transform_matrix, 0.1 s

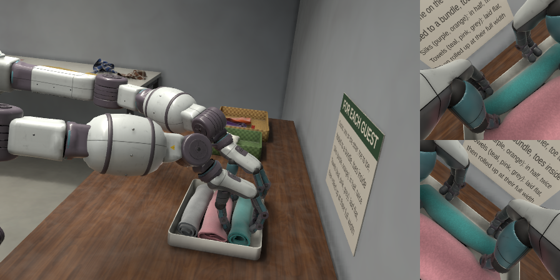R 1096 -134 845, 14 -2 -99, 98 12 14, 48, tips 21 24 153, 30 93 155, 6 92 154. L 1103 31 847, 14 -1 -99, -97 19 -14, 48, tips 21 -24 153, 30 -92 155, 6 -92 155. Base. Camera 1093 -1069 1402, -10 94 -33, 99 14 9
right matrix: -0.120 0.983 0.139 1.096 0.992 0.124 -0.016 -0.134 -0.033 0.136 -0.990 0.845; gripper: 0.048; thumb: 0.021 0.024 0.153; index: 0.030 0.093 0.155; middle: 0.006 0.092 0.154
left matrix: -0.193 -0.971 0.143 1.103 -0.981 0.194 -0.007 0.031 -0.021 -0.142 -0.990 0.847; gripper: 0.048; thumb: 0.021 -0.024 0.153; index: 0.030 -0.092 0.155; middle: 0.006 -0.092 0.155
base: 0.000 0.000 0.000

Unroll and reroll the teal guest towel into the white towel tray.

right matrix: -0.120 0.983 0.140 1.096 0.992 0.124 -0.016 -0.135 -0.033 0.137 -0.990 0.848; index: 0.030 0.092 0.155
left matrix: -0.193 -0.971 0.143 1.103 -0.981 0.194 -0.008 0.031 -0.020 -0.141 -0.990 0.849; thumb: 0.021 -0.023 0.153; index: 0.029 -0.093 0.155
